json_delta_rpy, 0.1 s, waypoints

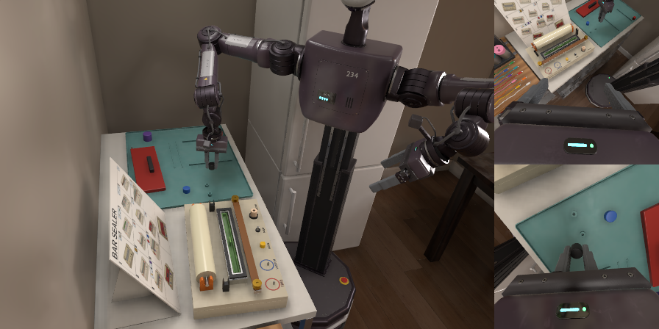R 292 -383 987, 0 0 -100, 42 -91 0, 22. L 469 217 1288, -2 -67 -74, -100 3 0, 110. Base. Camera 1319 244 1830, -75 -35 -57, -46 89 6

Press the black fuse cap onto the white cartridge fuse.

{"right": {"position": {"x": 76.9, "y": 90.5, "z": 9.1}, "rotation": {"roll": 0.0, "pitch": 0.0, "yaw": 0.1}, "grip": 0.12}, "left": {"position": {"x": -0.4, "y": -0.3, "z": 0.3}}}
